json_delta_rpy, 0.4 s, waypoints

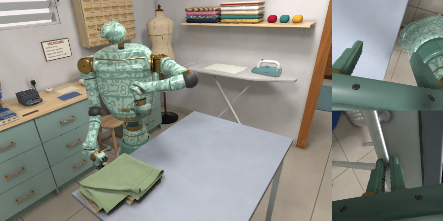R 508 -7 748, 48 74 -47, 26 39 88, 10. L 315 165 962, 7 12 -99, -53 -84 -14, 80. Base. Camera 1455 448 1598, -89 -12 -43, -11 99 -5

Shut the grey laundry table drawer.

{"right": {"position": {"x": 5.3, "y": 8.9, "z": -1.4}, "rotation": {"roll": 0.1, "pitch": 0.5, "yaw": 0.0}, "grip": 0.06}, "left": {"position": {"x": 0.2, "y": 0.1, "z": -0.1}}}
